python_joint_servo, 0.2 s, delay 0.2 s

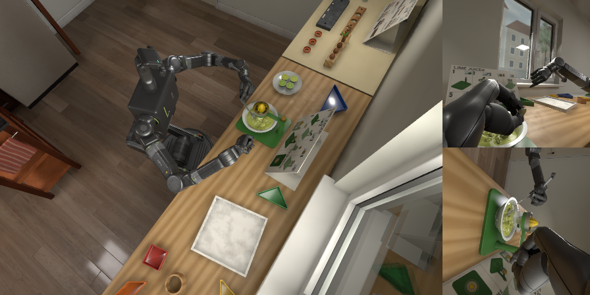R joints 77 42 -45 85 100 -70 -93, 608 -162 182, 72 24 -65, -35 93 -4, 0, tips 21 44 80, 17 48 124, 6 43 75, -10 40 67, -22 39 60. L joints 41 49 -26 101 129 -46 -20, 490 133 155, -9 -89 -45, -70 37 -61, 0, tips 15 -39 124, 24 -50 125, 6 -52 125, -10 -42 56, -22 -42 51. Torso joints 244. Base. Camera 664 -687 1387, -16 37 -92, 97 24 -8
right.servo_j([1.349, 0.732, -0.790, 1.484, 1.740, -1.222, -1.628])
right.gripper.move(0.000)
right.move_thumb(0.021, 0.044, 0.080)
right.move_index(0.017, 0.048, 0.124)
right.move_middle(0.006, 0.043, 0.075)
right.move_ring(-0.010, 0.040, 0.067)
right.move_little(-0.022, 0.039, 0.060)
left.servo_j([0.713, 0.848, -0.451, 1.757, 2.247, -0.806, -0.351])
left.gripper.move(0.000)
left.move_thumb(0.015, -0.039, 0.124)
left.move_index(0.024, -0.050, 0.125)
left.move_middle(0.006, -0.052, 0.125)
left.move_ring(-0.010, -0.042, 0.056)
left.move_little(-0.022, -0.042, 0.051)
torso.move(0.244)
base.move(0.000, 0.000, 0.000)

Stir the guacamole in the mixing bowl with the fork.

right.move_index(0.017, 0.048, 0.125)
right.move_ring(-0.010, 0.040, 0.066)
left.servo_j([0.693, 0.779, -0.376, 1.606, 2.308, -0.922, -0.519])
left.move_thumb(0.017, -0.055, 0.117)
left.move_index(0.022, -0.043, 0.122)
left.move_middle(0.006, -0.044, 0.121)
left.move_ring(-0.011, -0.042, 0.056)
left.move_little(-0.021, -0.041, 0.051)
